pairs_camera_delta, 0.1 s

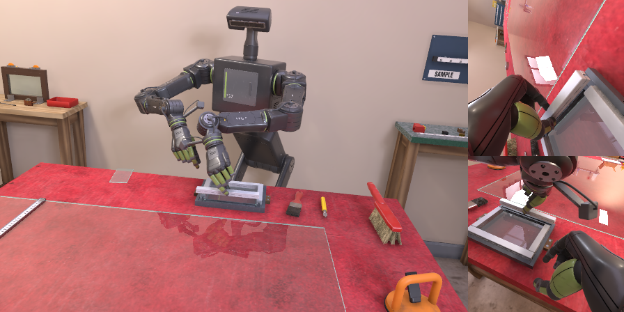R -131 24 1412, 41 86 30, -2 34 -94, 18, tips 15 24 125, 15 70 125, 7 43 74, -10 40 66, -21 39 59. L -24 105 1251, 44 86 26, 12 -34 93, 4, tips 15 -33 124, 15 -60 125, 7 -45 63, -10 -43 56, -22 -42 50. Base. Camera 593, 7 -94 -35

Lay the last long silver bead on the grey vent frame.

R: position x=+0 y=+0 z=+0 rotation rx=+0.0 ry=+0.0 rz=-0.1 grip=-1 thumb thumb_x=+0 thumb_y=+0 thumb_z=+0 index index_x=+0 index_y=+0 index_z=+0 middle middle_x=+0 middle_y=+0 middle_z=+0 ring ring_x=+0 ring_y=+0 ring_z=+0 little little_x=+0 little_y=+0 little_z=+0 | L: position x=+9 y=+9 z=-2 rotation rx=-0.5 ry=-0.3 rz=+0.0 grip=-4 thumb thumb_x=+1 thumb_y=-17 thumb_z=-6 index index_x=+3 index_y=+15 index_z=-5 middle middle_x=+0 middle_y=+1 middle_z=+0 ring ring_x=+0 ring_y=+1 ring_z=+0 little little_x=+0 little_y=+0 little_z=+0 | base forward=+0 left=+0 turn_left=+0.0
